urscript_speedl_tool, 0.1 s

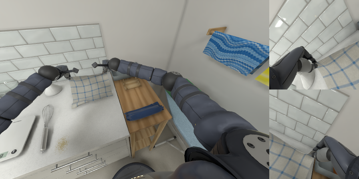R -225 410 590, -37 90 23, -32 -35 88, 0, tips 12 43 124, 17 53 126, 7 45 63, -10 43 56, -22 41 51. L -449 405 511, -20 93 30, 32 35 -88, 0, tips 13 -41 125, 17 -50 125, 6 -45 63, -10 -43 56, -22 -42 51. Base. Head -20 46. Camera 1441, 0 72 70, 100 0 0

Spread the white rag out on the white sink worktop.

speedl(in_tool([-0.012, 0.034, 0.043, -0.05, -0.03, -0.04]), a=5) # right
rq_move(255) # right
set_thumb([0.000, 0.000, 0.000]) # right
set_index([0.000, 0.000, 0.000]) # right
set_middle([0.000, 0.000, 0.000]) # right
set_ring([0.000, 0.000, 0.000]) # right
set_little([0.000, 0.000, 0.000]) # right
speedl(in_tool([0.012, -0.039, 0.049, 0.03, 0.04, -0.02]), a=5) # left
rq_move(255) # left
set_thumb([0.000, 0.000, 0.000]) # left
set_index([0.000, 0.000, 0.000]) # left
set_middle([0.000, 0.000, 0.000]) # left
set_ring([0.000, 0.000, 0.000]) # left
set_little([0.000, 0.000, 0.000]) # left
set_base([0.000, 0.000, 0.00])
set_head([0.00, 0.00])
